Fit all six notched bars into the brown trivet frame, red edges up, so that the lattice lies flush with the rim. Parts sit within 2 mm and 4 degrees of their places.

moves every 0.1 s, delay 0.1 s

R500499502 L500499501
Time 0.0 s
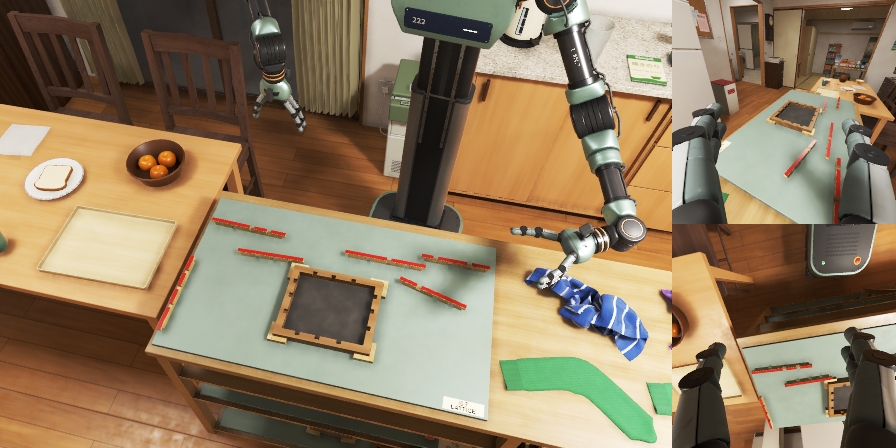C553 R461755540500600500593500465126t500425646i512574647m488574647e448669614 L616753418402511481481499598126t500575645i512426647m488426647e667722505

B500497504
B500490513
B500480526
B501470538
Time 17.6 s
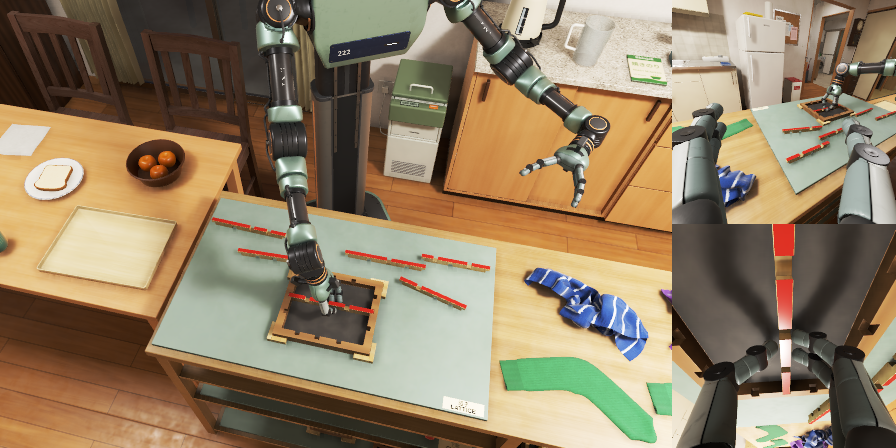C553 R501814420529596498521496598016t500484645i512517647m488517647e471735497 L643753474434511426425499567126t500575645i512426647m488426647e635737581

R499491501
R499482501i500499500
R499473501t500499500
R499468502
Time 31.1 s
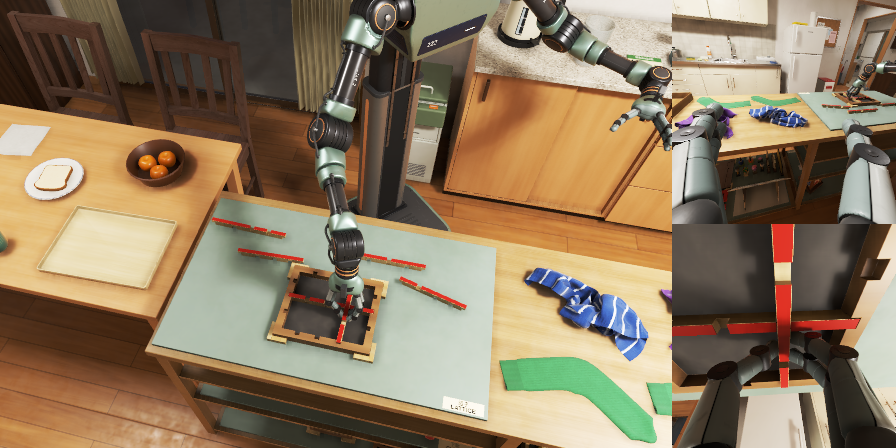C553 R509813412499596471598495481006t500488645i512511647m488511647e499738506 L720753520455511412411499545126t500575645i512426647m488426647e685737623

R499499501
hold
R499501501
R500504501t500516493i500487495m500485494
Rt500505498i500496498m500495498
Rt500499500i500501500m500501500
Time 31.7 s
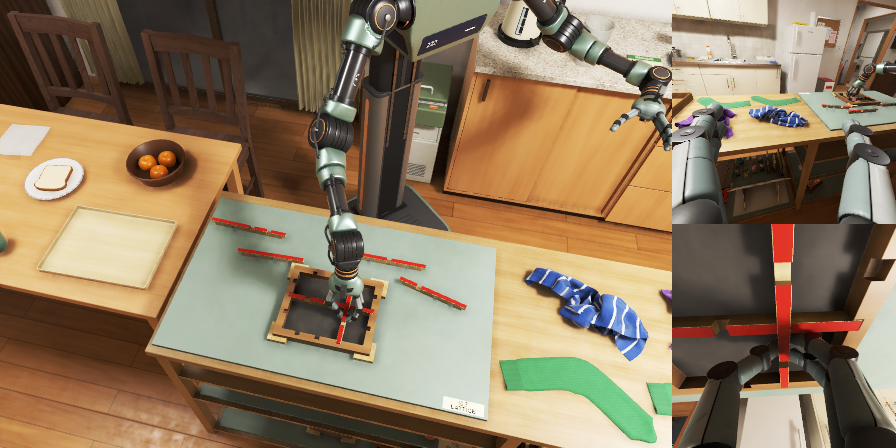C553 R509814412499596471598495481006t500488645i512511647m488511647e500738506 L720753520455511412411499545126t500575645i512426647m488426647e685737623

Rt500498500i500502500m500502500
Rt500497500i500503500m500503500
Rt500496500i500504500m500504500
hold
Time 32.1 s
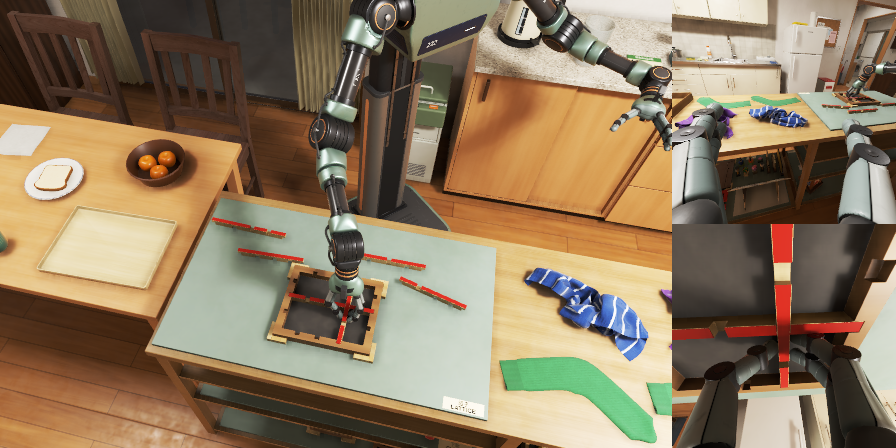C553 R509814412499596471598495481012t500485646i512514647m488514647e500738506 L720753520455511412411499545126t500575645i512426647m488426647e685737623

Rt500499500
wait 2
R499498501
R499491501
R499482501
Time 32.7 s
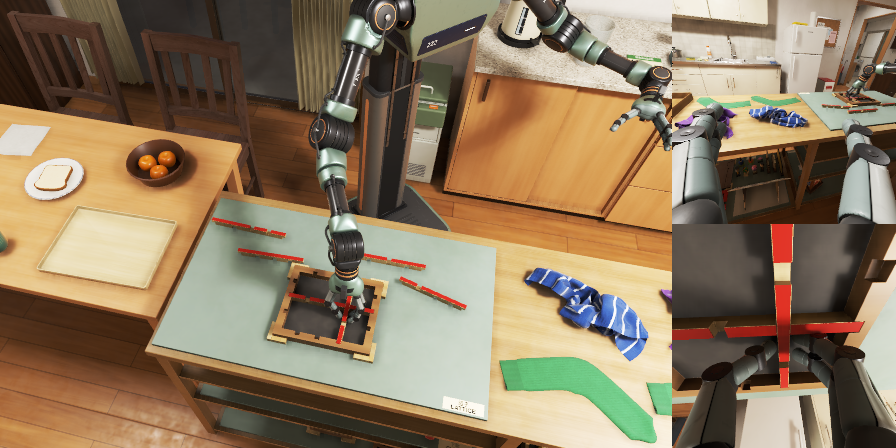C553 R509814412499596471598495481017t500483646i512517647m488516647e500738506 L720753520455511412411499545126t500575645i512426647m488426647e685737623

R499474501m500501500
R500468501t500499500
R500470501m500501500
R499478501m500500499
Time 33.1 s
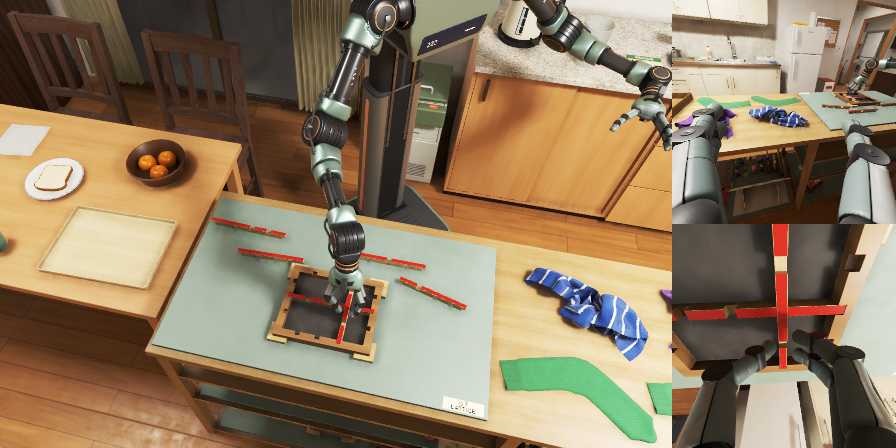C553 R509804412499596471598495481017t500483646i512517647m488517647e494736507 L720753520455511412411499546126t500575645i512426647m488426647e685737623

R499487501
hold
R500499501
hold
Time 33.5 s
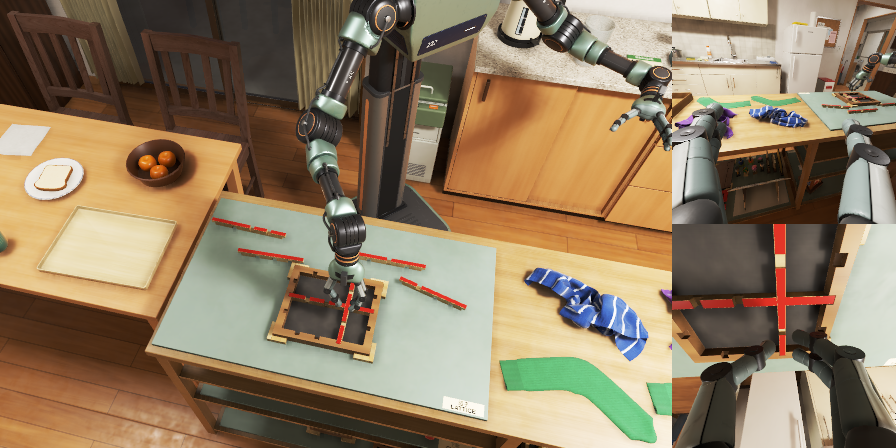C553 R509798412499596471598495481018t500482646i512517647m488517647e492734507 L720753520455511412411499545126t500575645i512426647m488426647e685737622

B500500499
B501498491
B502493476
B504488460
B505485446
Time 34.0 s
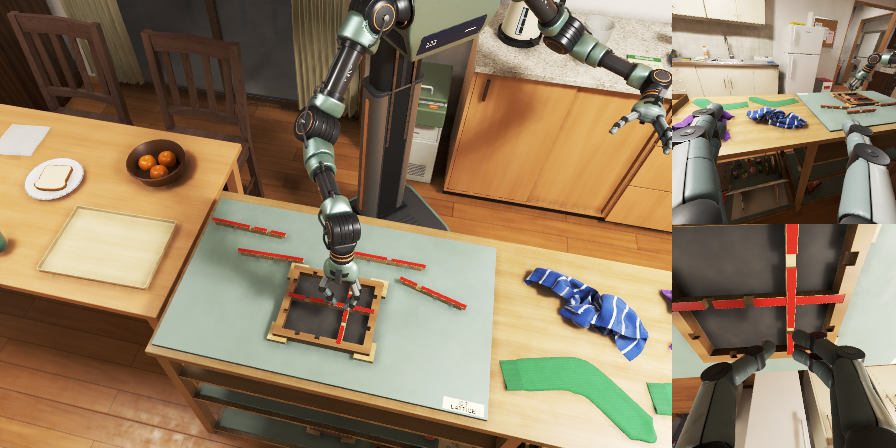C553 R503797414498596471597496478018t500482646i512517647m488517646e488734508 L717754515452511413412499548126t500575645i512426647m488426647e685737618

B505482437
B505481434
B506481433
B505483437
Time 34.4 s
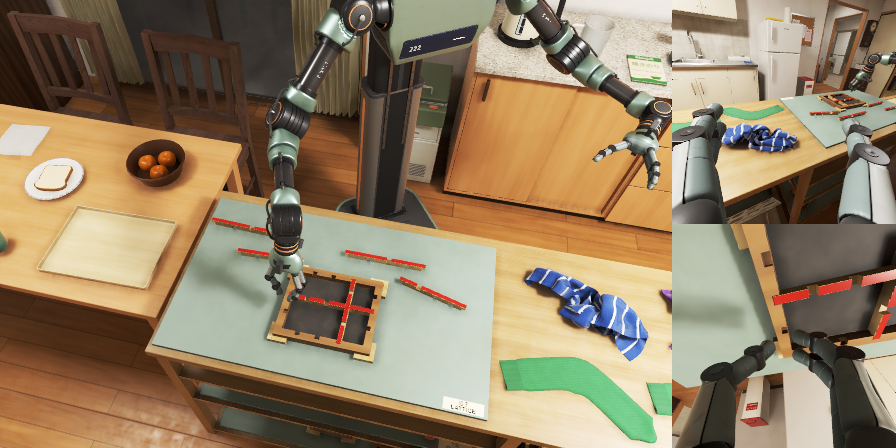C553 R464798422493596472592495460018t500482646i512517647m488517647e467734519 L693753483437511423423499563126t500575645i512426647m488426647e681737591

B504486447
B503489460
B502494477
hold
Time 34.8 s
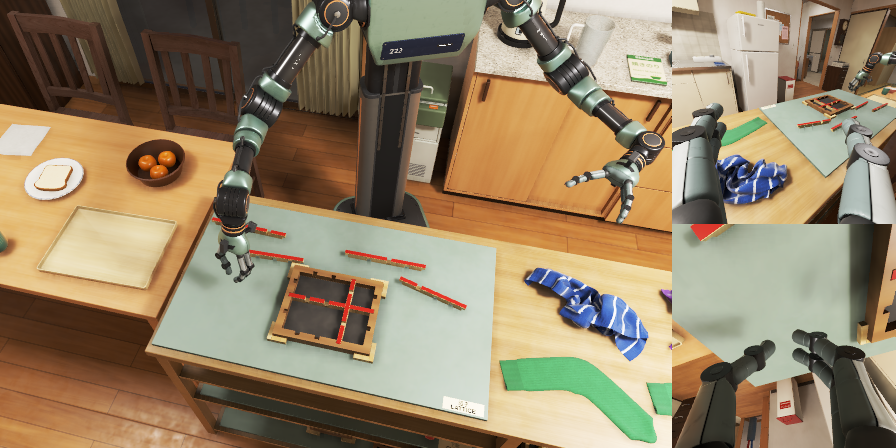C553 R432798437489596474584495446018t500482646i512517647m488517646e451734531 L667753460425511434434499575126t500575645i512426647m488426647e673737568

hold
hold
hold
hold
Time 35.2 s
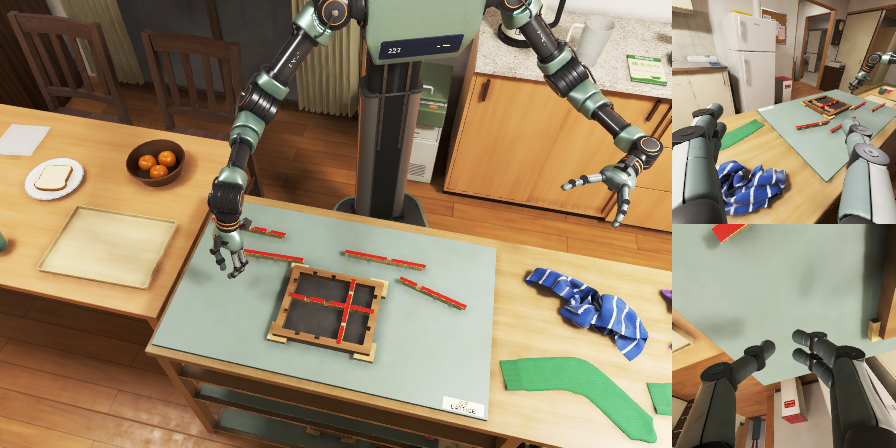C553 R430798439488596474583495445018t500482646i512517647m488517646e450734533 L666753459424511435435499576126t500575645i512426647m488426647e672737566

hold
hold
hold
hold
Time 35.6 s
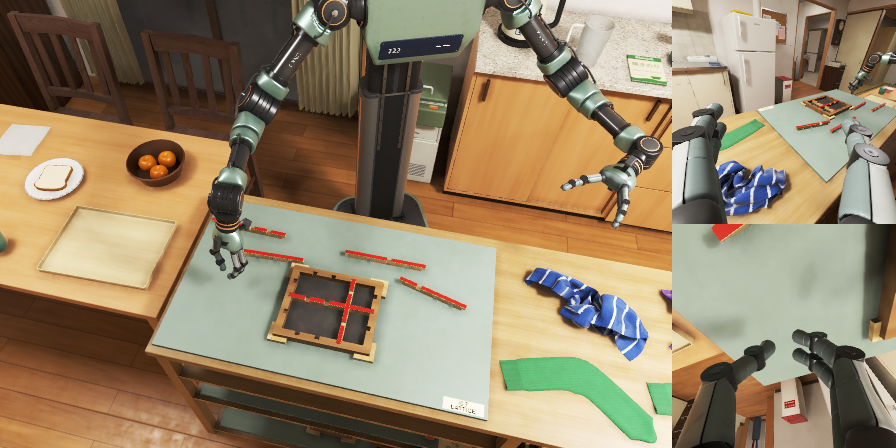C553 R429798439488596474583495445018t500482646i512517647m488517646e450734533 L665753458424511435435499576126t500575645i512426647m488426647e672737566

R501499510502491503500t500496500i500504500m500504500
R501500519505481507500
R502500529506472511500
R502500536506465513500
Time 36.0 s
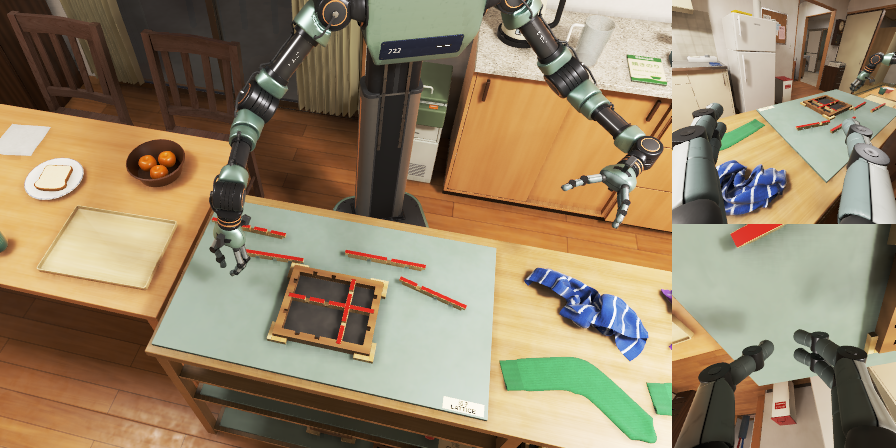C553 R430798443487596476590502457023t500479646i512519647m488519646e448734536 L665753458424511435435499576126t500575645i512426647m488426647e672737566

R503501541505460514500
R503501541503459514500
R504501539505461512500
R504501539510461511500
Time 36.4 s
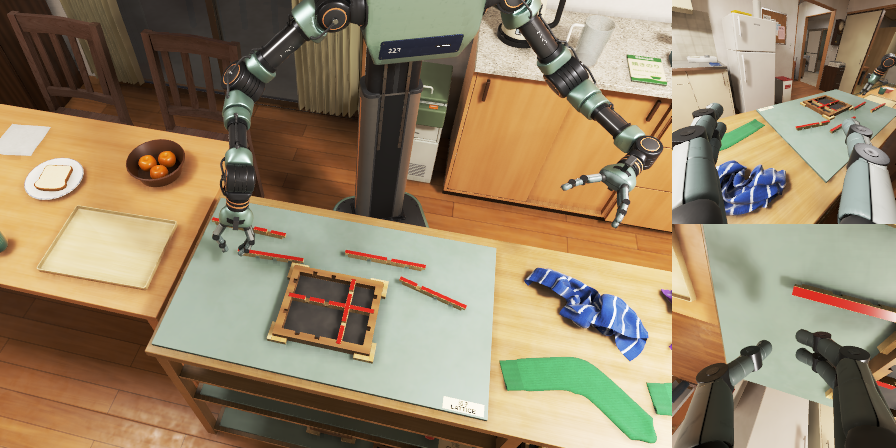C553 R431799459481594473596523512026t500478646i512521647m488521647e436728552 L665753459424511435435499576126t500575645i512426647m488426647e672737566

R503501537515463511500
R503501534520465510500
R503500532524467508500
R502502531526469506500
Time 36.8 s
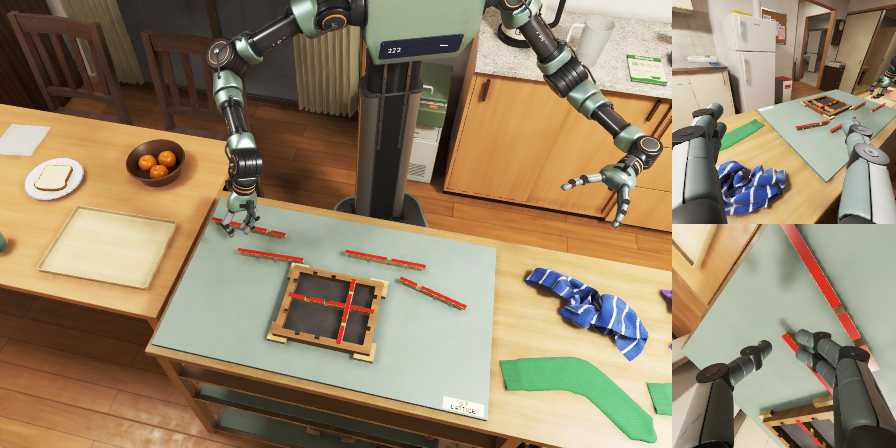C553 R433800475478596482569528566026t500478646i512521647m488521647e429717558 L665753459424511435435499576126t500575645i512426647m488426647e672737566

R502509530524470504500
R502517527520473503500
R501520517511484501500
R501519507504494500500
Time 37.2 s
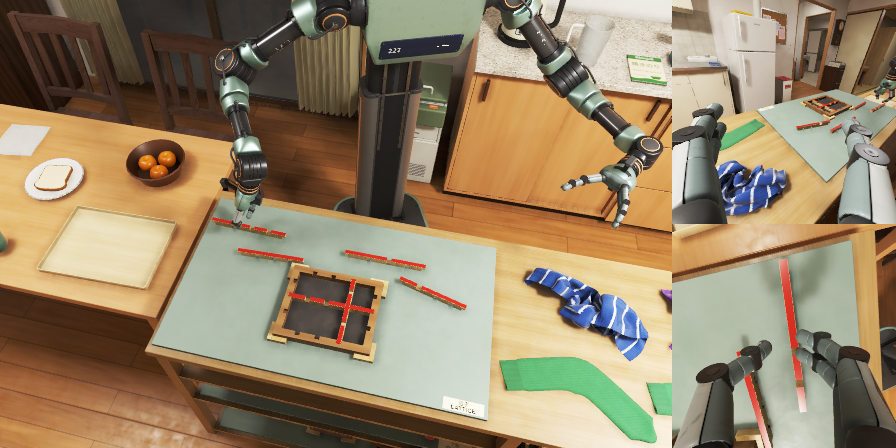C553 R434804487475597505532503595026t500478646i512521647m488521647e433724559 L665753458425511435435499576126t500575645i512426647m488426647e672737566

R500510502
hold
R500500500
hold
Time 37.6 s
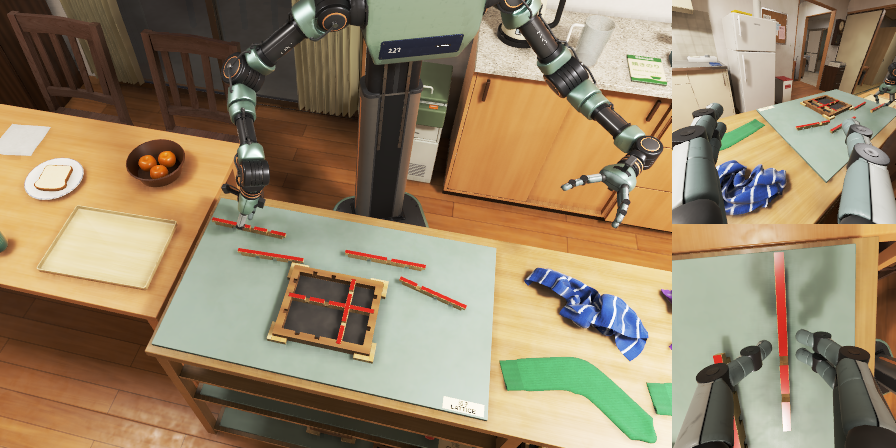C553 R434809489474596507526500596026t500478646i512521647m488521647e437730560 L665753458425511435435499576126t500575645i512426647m488426647e672737566

R500499501
hold
hold
R499499501
hold
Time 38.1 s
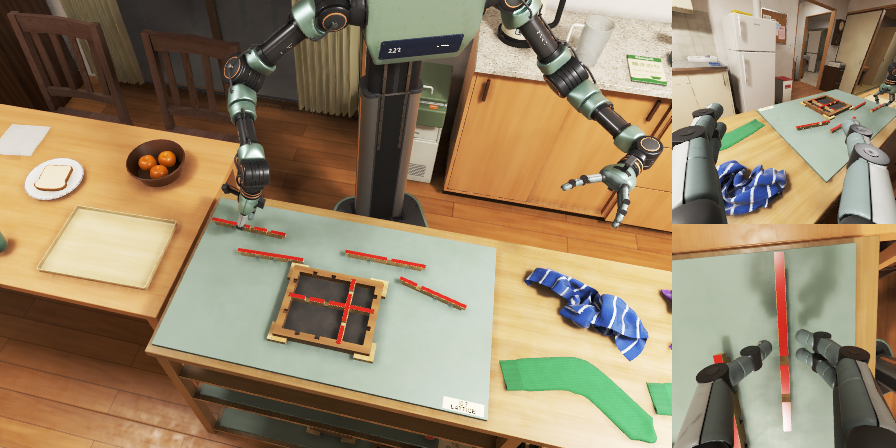C553 R434809489474596507527500596026t500478646i512521647m488521647e437730560 L665753458425511435435499576126t500575645i512426647m488426647e672737566

R499499501
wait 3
R500506501
R500513500
R500514500
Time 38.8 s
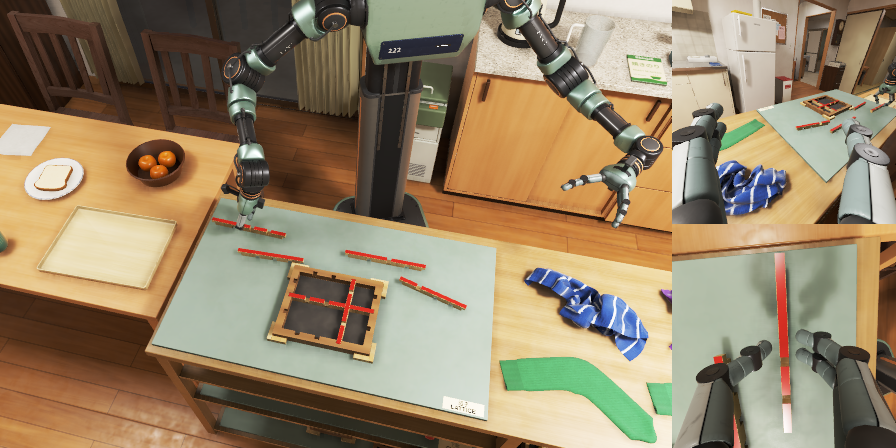C553 R434810489474596507526500596026t500478646i512521647m488521647e438731560 L665753458425511435435499576126t500575645i512426647m488426647e672737566

R500511500500499501500t500505500i500494499m500496500
R500507500m500495500
Rt500506500i500494500m500495500
R500500501t500506500i500495500m500495500
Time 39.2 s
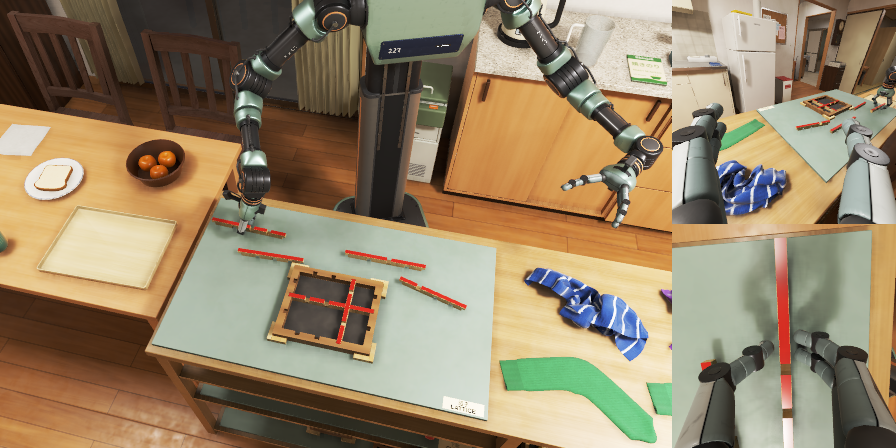C553 R434816489474596507526500597020t500481646i512517647m488518647e442735560 L665753458425511435435499576126t500575645i512426647m488426647e672737566

Rt500505500i500495500m500495500
Rt500505500i500494500m500495500
Rt500501500i500499500m500495500
Rm500494500
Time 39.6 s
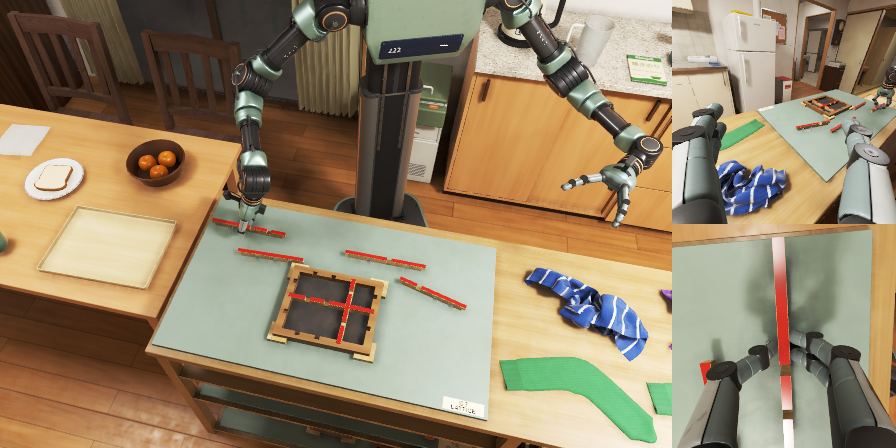C553 R434816489474596507526500597010t500486646i512513647m488514647e442735560 L665753459425511435435499576126t500575645i512426647m488426647e672737566

Rt500512495i500490496m500491497
Rt500523488i500482492m500483492
Rt500531481i500475487m500478487
R500498501t500529482i500476488m500478488
